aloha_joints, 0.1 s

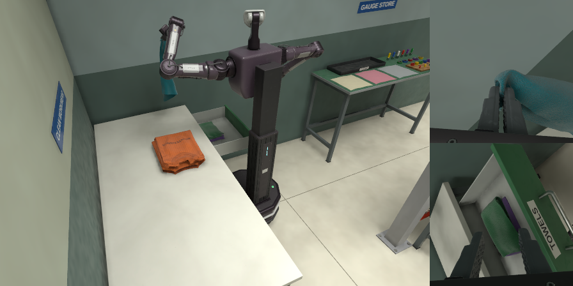R joints 76 96 -129 133 -4 -3 -42, 329 -192 948, 45 59 -67, -41 -53 -74, 40. L joints 120 79 -72 113 -81 -17 -117, 543 394 1426, 89 12 -43, -32 -50 -80, 5. Torso joints 827. Base. Camera -1261 952 1921, 71 -36 -60, -47 -88 -3
[2.102, 1.386, -1.264, 1.969, -1.421, -0.302, -2.048, 0.04, 1.321, 1.670, -2.254, 2.328, -0.077, -0.053, -0.739, 0.36, 0.827, 0.000, 0.000, 0.000]

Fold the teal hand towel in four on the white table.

[2.240, 1.302, -1.370, 2.004, -1.437, -0.300, -1.974, 0.03, 1.323, 1.679, -2.248, 2.335, -0.087, -0.053, -0.738, 0.36, 0.825, 0.000, 0.000, 0.000]
